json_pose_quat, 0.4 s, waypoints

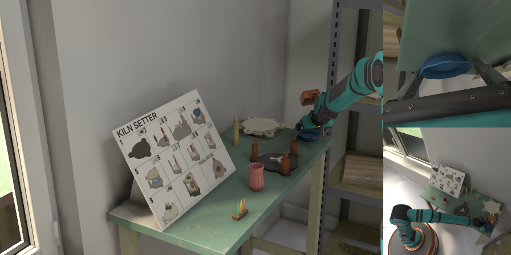R 845 -224 22, 65 -11 -75, 17 99 0, 110. Camera -683 848 789, 87 -33 -37, -37 -93 -3
{"arm": {"position": [0.845, -0.224, 0.022], "rotation": [0.351, 0.079, 0.932, -0.031], "gripper": 0.110}}

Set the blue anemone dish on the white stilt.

{"arm": {"position": [0.845, -0.223, 0.021], "rotation": [0.356, 0.075, 0.931, -0.029], "gripper": 0.070}}
